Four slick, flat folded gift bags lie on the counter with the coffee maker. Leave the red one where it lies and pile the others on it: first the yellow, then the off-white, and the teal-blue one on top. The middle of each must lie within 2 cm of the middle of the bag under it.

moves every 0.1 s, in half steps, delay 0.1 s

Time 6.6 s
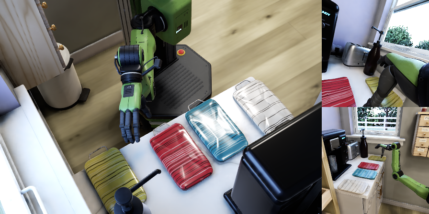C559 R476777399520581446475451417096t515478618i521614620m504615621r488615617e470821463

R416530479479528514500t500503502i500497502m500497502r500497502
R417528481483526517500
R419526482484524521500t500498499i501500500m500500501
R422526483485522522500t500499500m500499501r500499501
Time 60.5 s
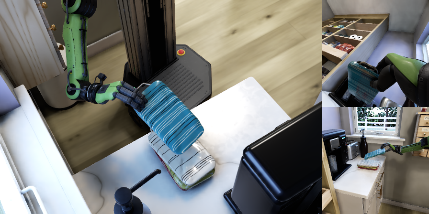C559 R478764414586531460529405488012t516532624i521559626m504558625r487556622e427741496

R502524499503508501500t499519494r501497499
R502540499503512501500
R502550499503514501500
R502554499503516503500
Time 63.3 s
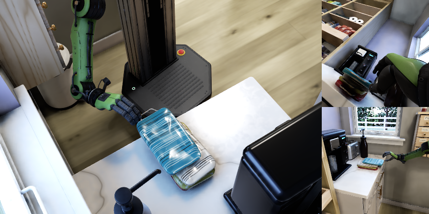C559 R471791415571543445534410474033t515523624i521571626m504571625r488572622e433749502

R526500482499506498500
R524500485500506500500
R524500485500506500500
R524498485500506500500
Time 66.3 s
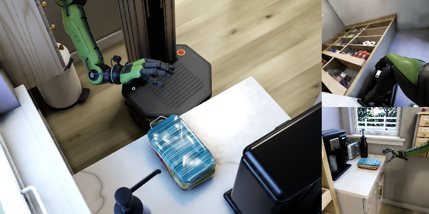C559 R495771442591536480535407490090t515494624i521599626m504599625r488599622e418743509

hold
hold
hold
hold
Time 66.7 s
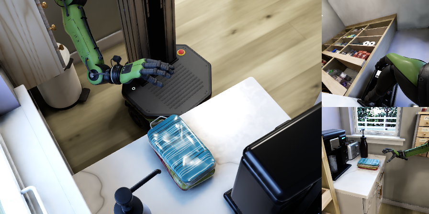C559 R495771442591536480535407490090t515494624i521599626m504599625r488600621e418743509

hold
hold
hold
hold
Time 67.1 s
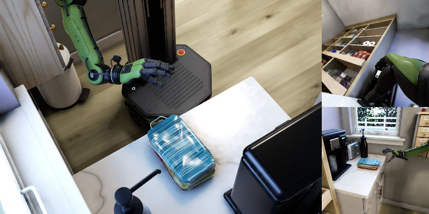C559 R495771442591536480535407490090t515494624i521599626m504599625r488600621e418743509

done
